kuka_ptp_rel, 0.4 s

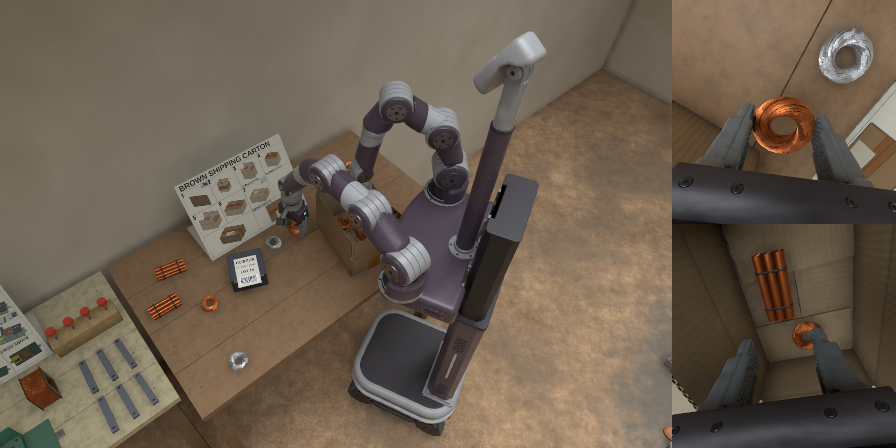R joints -24 18 26 125 -27 13 88, 315 -102 155, 3 -10 -100, 61 79 -6, 54. L joints -22 60 11 72 0 38 -77, 517 6 76, -1 0 -100, 99 -15 -1, 58. Torso joints 772. Base. Camera -106 933 1494, 28 -55 -78, -90 -44 -1

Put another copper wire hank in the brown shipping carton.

R: PTP_REL {A1 9.31, A2 -5.16, A3 -10.93, A4 1.04, A5 15.32, A6 14.02, A7 -22.53}
R: GRIP(54.0)
L: PTP_REL {A1 -1.80, A2 -14.66, A3 -0.60, A4 8.91, A5 -0.59, A6 4.38, A7 23.76}
L: GRIP(49.8)
